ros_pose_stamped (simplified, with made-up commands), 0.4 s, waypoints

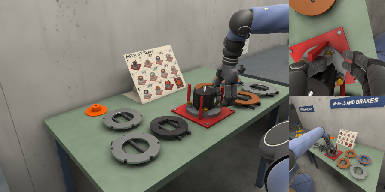R 260 -678 71, 9 -5 -99, -58 81 -9, 21, tips 0 -20 174, 15 24 178, -15 23 178. Base. Camera 244 291 513, 34 -85 -41, -94 -35 -4
pose: {position: {x: 0.2603, y: -0.6781, z: 0.0711}, orientation: {x: -0.305, y: 0.951, z: -0.037, w: 0.038}}
gripper: {position: 0.0210}
thumb: {thumb_x: 0.0000, thumb_y: -0.0201, thumb_z: 0.1744}
index: {index_x: 0.0152, index_y: 0.0237, index_z: 0.1776}
middle: {middle_x: -0.0152, middle_y: 0.0231, middle_z: 0.1777}
base: {forward: 0.0000, left: 0.0000, turn_left: 0.000}

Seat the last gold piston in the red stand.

pose: {position: {x: 0.2598, y: -0.6783, z: 0.0745}, orientation: {x: -0.305, y: 0.951, z: -0.027, w: 0.034}}
gripper: {position: 0.0337}
thumb: {thumb_x: 0.0000, thumb_y: -0.0334, thumb_z: 0.1805}
index: {index_x: 0.0152, index_y: 0.0236, index_z: 0.1776}
middle: {middle_x: -0.0152, middle_y: 0.0233, middle_z: 0.1777}
